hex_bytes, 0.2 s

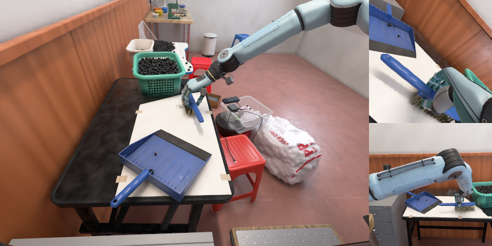R 53 439 672, -16 99 2, -96 -15 -24, 30, tips 16 21 124, 21 66 125, 5 66 125, -12 67 122, -27 63 109. Camera 497, 3 64 77, 100 -4 0

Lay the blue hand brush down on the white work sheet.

8007FE80E800800800D247FF6668818098B383E7F987B8317FB835815800800800
